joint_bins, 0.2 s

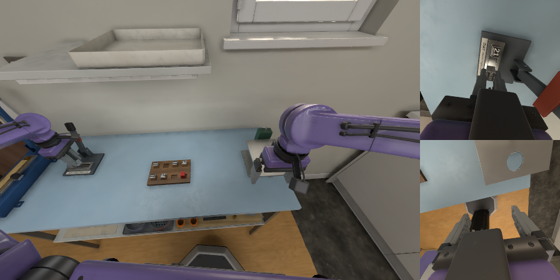R joints 159 47 45 132 -23 -89 83, 341 -164 227, 0 0 -100, 8 -100 0, 94. L joints 141 61 1 64 -26 -79 95, 458 647 76, 0 -1 -100, 99 12 -1, 19. Torso joints 697. Base. Camera 130 5 612, 68 4 -74, 6 -100 0

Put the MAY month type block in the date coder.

128 128 128 128 128 128 128 255 123 129 130 124 130 129 125 0 128 128 128 128
